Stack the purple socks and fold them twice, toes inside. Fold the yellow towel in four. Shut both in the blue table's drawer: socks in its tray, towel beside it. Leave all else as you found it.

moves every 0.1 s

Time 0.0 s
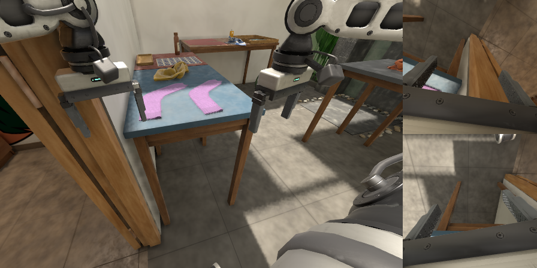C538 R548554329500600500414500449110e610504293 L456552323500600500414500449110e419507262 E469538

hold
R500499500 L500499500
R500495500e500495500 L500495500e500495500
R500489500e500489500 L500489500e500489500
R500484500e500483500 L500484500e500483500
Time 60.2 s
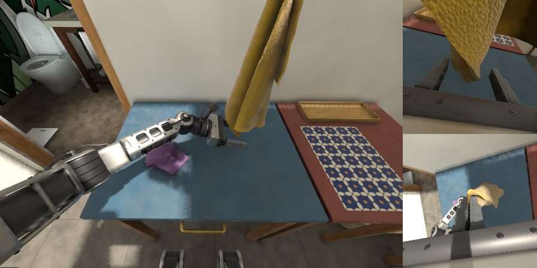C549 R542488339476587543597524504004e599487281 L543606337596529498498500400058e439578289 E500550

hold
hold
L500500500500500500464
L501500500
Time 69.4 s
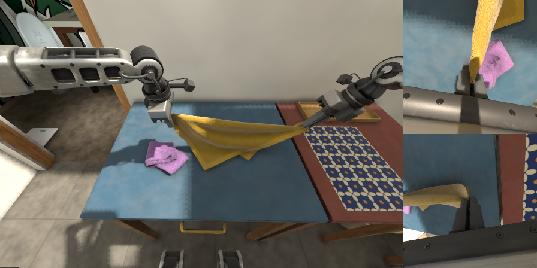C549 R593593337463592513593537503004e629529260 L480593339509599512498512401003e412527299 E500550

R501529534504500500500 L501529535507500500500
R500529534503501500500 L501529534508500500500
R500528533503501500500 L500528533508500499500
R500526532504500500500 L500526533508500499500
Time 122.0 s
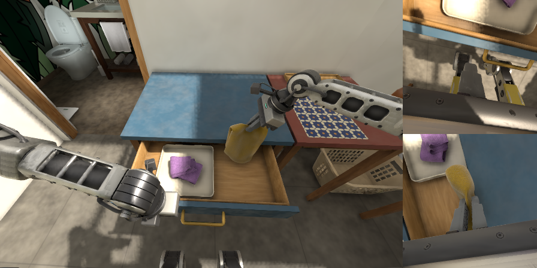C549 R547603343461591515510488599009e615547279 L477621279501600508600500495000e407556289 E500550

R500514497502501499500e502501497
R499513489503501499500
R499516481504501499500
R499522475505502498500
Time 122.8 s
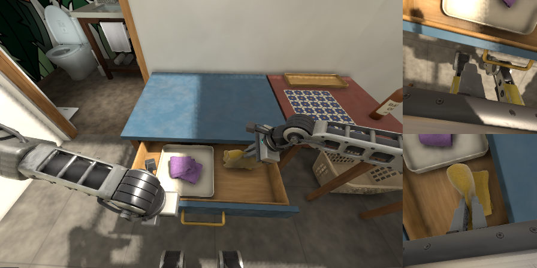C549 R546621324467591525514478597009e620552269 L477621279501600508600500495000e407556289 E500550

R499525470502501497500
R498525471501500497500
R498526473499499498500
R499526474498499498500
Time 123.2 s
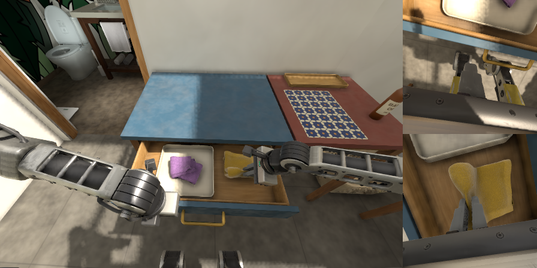C549 R545632312470592525513478597009e621556265 L477621279501600508600500495000e407556289 E500550

R499525477497499497500
R499524480496499497500
R500523485496499497500
R500521489496498497500
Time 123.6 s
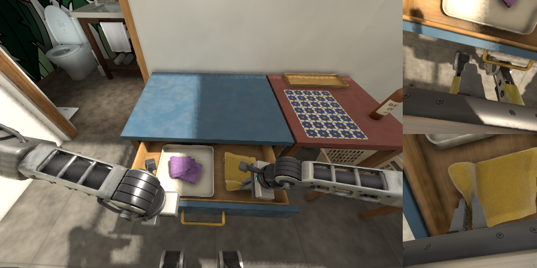C549 R545642304474594519511483598009e619561264 L477621279501600509600500495000e407556289 E500550

R500516493496498498500e494504506
R500511495497499499508
R500505497498500499500
R500501497499500499513
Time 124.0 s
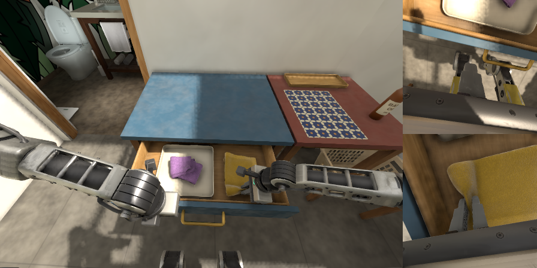C549 R545647302475596515509487599022e617563265 L477621279501600509600500495000e407556289 E500550

R500498498
R500497497500500500510
R501492496
R502485496
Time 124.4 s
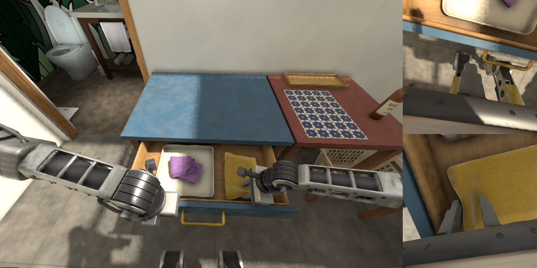C549 R545644300475596515509487599033e618562264 L477621279501600508600500495000e407556289 E500550

R504476497
R505469496500500500507
R507464496
R510460497500500500513
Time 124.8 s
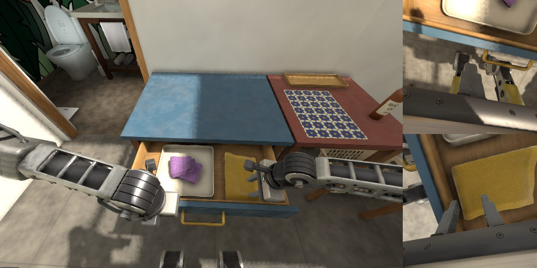C549 R548630299475596516509486599052e623556262 L477621279501600508600500495000e407556289 E500550

R513457498
R514456499500500500507
R512464499
R509475500
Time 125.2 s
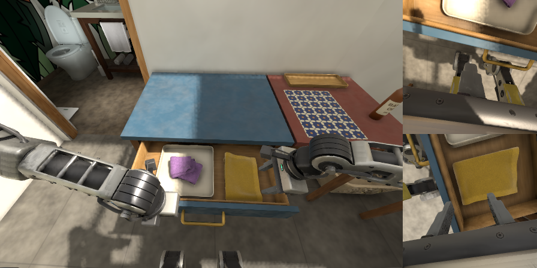C549 R553613298475596516509486599060e628545256 L477621279501600508600500495000e407556289 E500550

R505487500
R502496500499500500500
hold
hold
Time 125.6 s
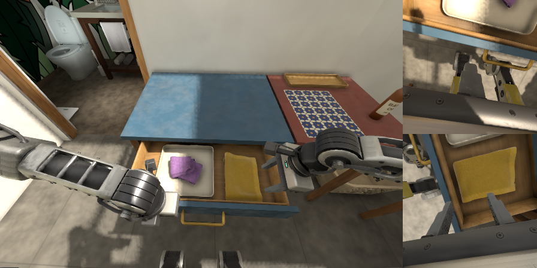C549 R554611298475596515509487599060e629544255 L477621279501600509600500495000e407556289 E500550

hold
hold
hold
R500500501
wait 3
L500511500501500500500
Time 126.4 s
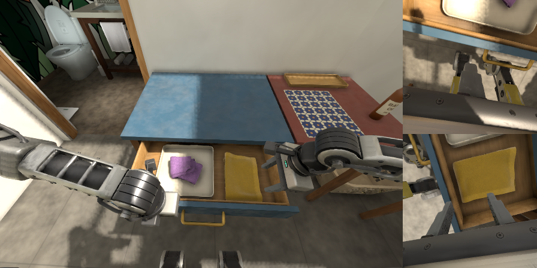C549 R554611299475596515509487599060e629544255 L477621279501600508600500495000e407556289 E500550

L500524500503500500500
L500538500504500500500
L500546502505500500500e506520492
L500542509507500499500e506516494
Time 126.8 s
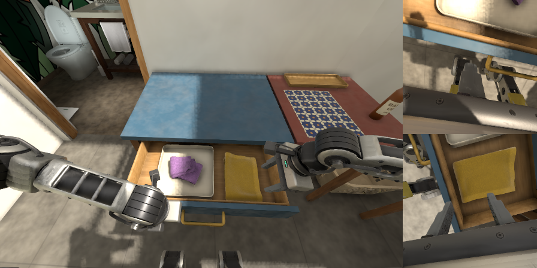C549 R554611299475596515509487599060e629544255 L477636279500599514600500495000e409563286 E500550

L501531518508500499500
L501517530509500499500
L501507539510500500500
L502503553512500500500
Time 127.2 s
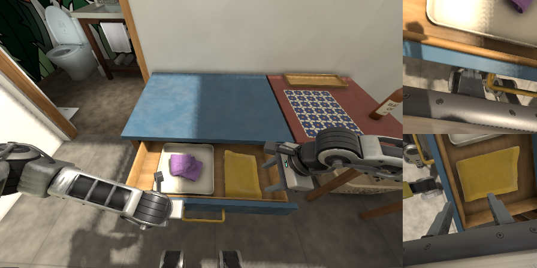C549 R554611299475596515509487599060e629544256 L478644289502597525600500494000e410566286 E500550

L502502557512500500500e505493508
R500501501 L502501556513499499500e506493509
L502500555513499499500
L502499554512500499500
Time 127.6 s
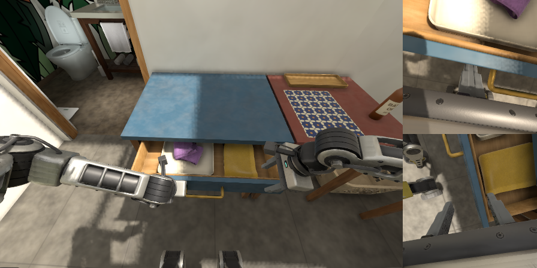C549 R554611299475596515509487599060e629544256 L479645308502592539600500495000e413564289 E500550

L502499555512500500500
L502499554512500500500e509497507
L501498553512500499500e510496508
L501498550511499499500e512493511
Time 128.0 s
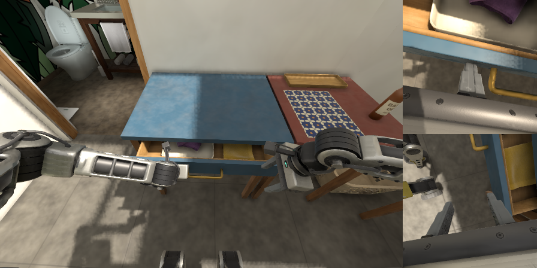C549 R554611299475596515509487599060e629544256 L480645328503585552600500494000e416563291 E500550

L501497547510499500500e516489515
L501497543508500500500e515490513
L501497539507500500500e512495508
L501497535e511498506
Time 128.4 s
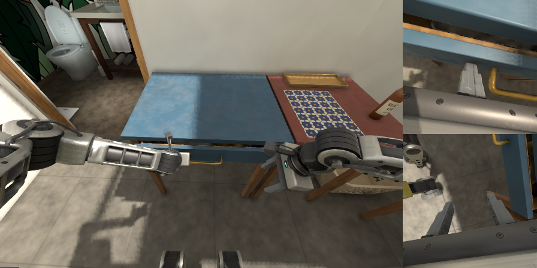C549 R554611299475596515509487599060e629544255 L481646343504580560600500494000e422560296 E500550

L501497533504499500500e509498505
L500497532504499499500e509498505
L500497530
L500497525503500500500
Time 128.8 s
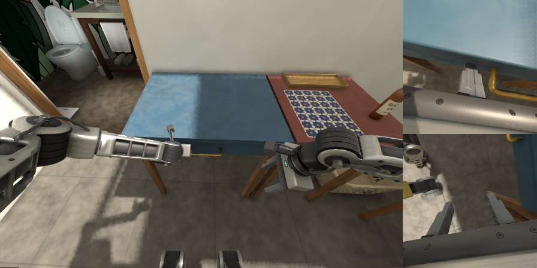C549 R554611299475596515509487599060e629544255 L482645352504578562600500494000e426560298 E500550

L500496520
L500496516
hold
hold
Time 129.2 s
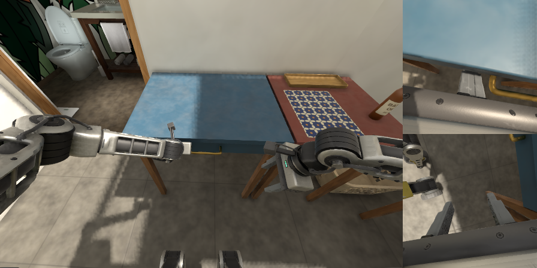C549 R554611299475596515509487599060e629544256 L482646354504579562600500494000e426560298 E500550

L499494507
L498491497503499500510
L496484481501499500508
L493480465498500500518e477489495
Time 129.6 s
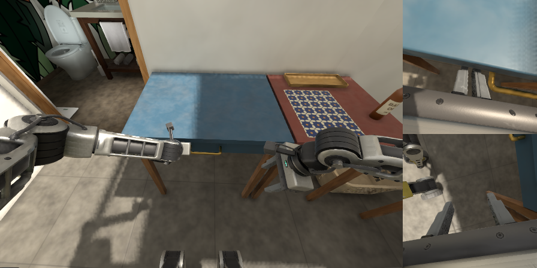C549 R554611299475596515509487599060e629544255 L481643352503578563600500495008e423558296 E500550

L489473466494500500500e474478497
L485466471490500500540
L482462474487500501522
L482463475487500501512
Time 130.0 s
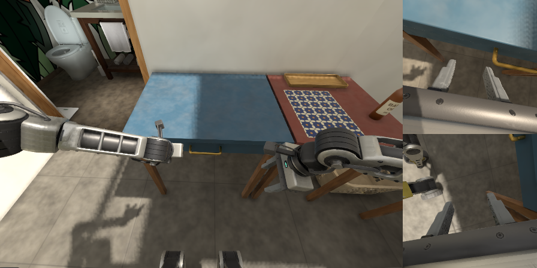C549 R554611299475596515509487599060e629544255 L475629337503585552600500494050e411548295 E500550

L486470480489500500500
L491479486492500500500e488480496
L495489492
hold
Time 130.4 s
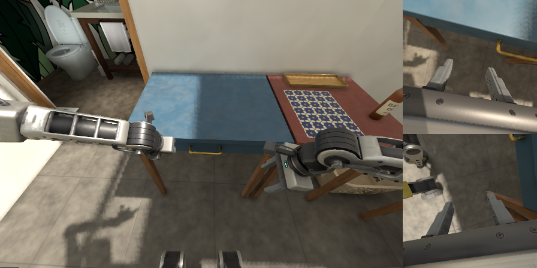C549 R554611299475596515509487599060e629544255 L470619331503590543600500494059e405540293 E500550

hold
hold
hold
hold
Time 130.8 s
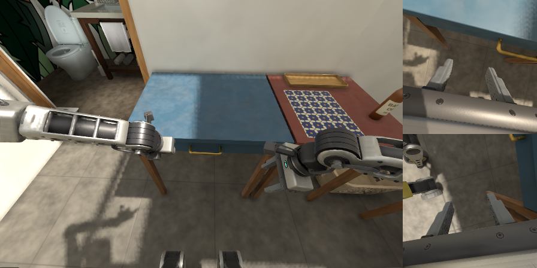C549 R554611299475596515509487599060e629544255 L470619331503591542600500494059e405540293 E500550

hold
hold
hold
hold
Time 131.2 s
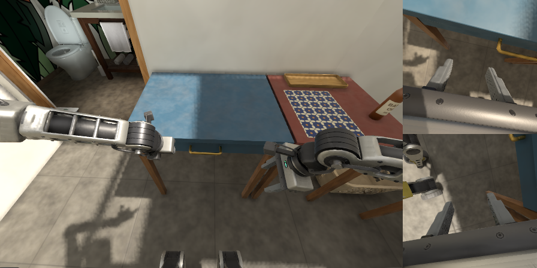C549 R554611299475596515509487599060e629544255 L470619331503591542600500494059e405540293 E500550

done
